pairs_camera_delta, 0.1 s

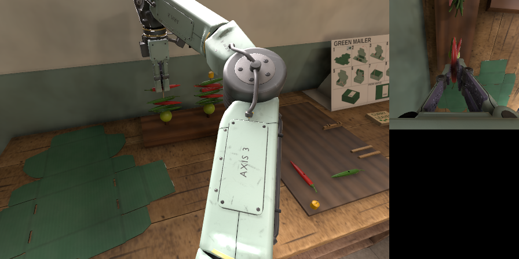R -109 -147 628, 0 76 65, 33 61 -72, 12. Base. Camera 1357, 0 -76 -65

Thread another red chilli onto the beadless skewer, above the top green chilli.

position x=+0 y=+15 z=+13 rotation rx=-0.1 ry=-0.1 rz=+0.0 grip=-3 | base forward=+0 left=+0 turn_left=+0.0
